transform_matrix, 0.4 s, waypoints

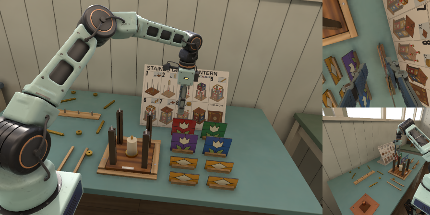R 513 -383 171, -1 0 -100, 100 0 -1, 43. Base. Camera -325 -319 657, 86 2 -51, 7 -99 8
matrix: 0.002 1.000 -0.006 0.513 1.000 -0.002 -0.001 -0.383 -0.001 -0.006 -1.000 0.171; gripper: 0.043
base: 0.000 0.000 0.000

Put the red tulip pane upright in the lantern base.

matrix: -0.007 1.000 0.000 0.534 1.000 0.007 -0.015 -0.409 -0.015 0.000 -1.000 0.150
